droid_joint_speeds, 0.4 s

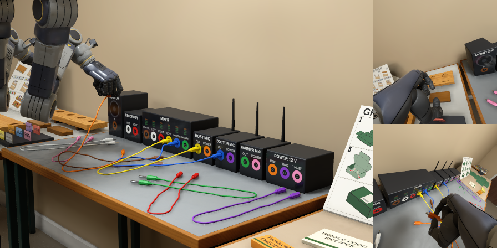R joints -89 24 42 106 -61 -111 85, 369 -23 201, 20 11 -97, 48 -88 0, 0, tips 18 36 105, 19 57 107, 7 45 63, -10 42 56, -22 42 52. L joints 92 7 -34 120 37 -90 -20, 356 420 212, 21 -14 -97, -92 -36 -15, 12, tips 17 -28 106, 17 -66 108, 6 -43 74, -10 -40 66, -21 -39 60. Torso joints 681. Base. Camera -678 -1670 504, 63 75 -20, 76 -64 0

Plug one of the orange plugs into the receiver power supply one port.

[-0.08, 0.65, 0.16, 0.54, -0.92, -0.12, -1.01, 1.00, 0.000, 0.000, 0.000, 0.000, 0.000, 0.000, 0.000, 0.000, 0.000, 0.000, 0.000, 0.000, 0.000, 0.000, 0.000, 0.00, -0.01, 0.00, 0.00, -0.01, 0.01, -0.01, 0.88, 0.000, 0.000, 0.000, 0.000, 0.000, 0.000, 0.000, 0.000, 0.000, 0.000, 0.000, 0.000, 0.000, 0.000, 0.000, 0.003, 0.000, 0.000, 0.000]
